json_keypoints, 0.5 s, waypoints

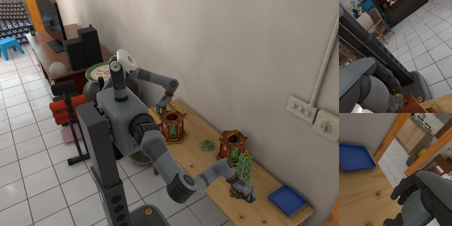R 426 -506 165, 3 -4 -100, 51 -86 5, 38, tips 17 20 123, 26 74 125, 6 74 124, -13 40 67. L 423 303 211, -4 -1 -100, 97 25 -4, 6, tips 16 -36 123, 25 -58 125, 6 -58 125, -14 -43 56. Base. Camera -307 -1063 1345, 40 70 -59, 85 -53 -4
{"right": {"points": [422.1, -501.7, 285.0, 411.0, -481.1, 163.8, 440.6, -530.9, 166.5], "thumb": [17.1, 19.6, 123.2], "index": [26.0, 74.0, 124.5], "middle": [5.6, 74.1, 124.1], "ring": [-13.1, 40.2, 66.7]}, "left": {"points": [427.9, 304.3, 331.2, 435.4, 306.1, 210.8, 410.3, 299.7, 211.9], "thumb": [16.3, -35.8, 123.5], "index": [24.5, -58.4, 124.7], "middle": [5.6, -58.2, 124.5], "ring": [-13.5, -42.5, 56.3]}, "base": [0.0, 0.0, 0.000]}

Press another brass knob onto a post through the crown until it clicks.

{"right": {"points": [422.0, -501.9, 284.9, 410.9, -481.2, 163.6, 440.6, -531.3, 166.4], "thumb": [17.3, 20.0, 123.2], "index": [26.5, 74.2, 124.5], "middle": [5.6, 73.3, 124.1], "ring": [-13.3, 40.0, 66.2]}, "left": {"points": [429.5, 306.8, 311.1, 434.1, 307.9, 190.8, 414.8, 302.9, 191.7], "thumb": [19.3, -55.6, 116.5], "index": [23.5, -47.4, 120.8], "middle": [5.6, -49.2, 120.5], "ring": [-13.4, -42.4, 56.5]}}
